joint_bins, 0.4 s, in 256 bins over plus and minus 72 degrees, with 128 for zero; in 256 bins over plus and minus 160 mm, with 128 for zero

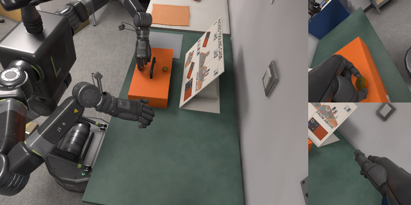R joints 86 68 -60 126 67 -73 43, 477 -235 192, 17 4 -99, 95 26 17, 0, tips 64 96 79, 23 77 104, 5 80 110, -13 75 105, -31 66 89. L joints 114 64 -110 119 114 -50 -36, 400 175 90, 0 1 -100, -16 99 1, 11, tips 15 -30 124, 15 -68 125, 7 -45 63, -10 -43 56, -22 -42 51. Torso joints 213. Base. Camera 620 -692 862, -11 63 -77, 99 17 0

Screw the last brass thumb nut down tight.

129 128 128 128 129 127 128 0 128 128 128 128 128 128 128 128 128 128 128 128 128 128 128 118 105 138 99 153 81 50 0 128 128 128 128 128 128 128 128 128 128 128 128 128 128 128 126 128 128 128
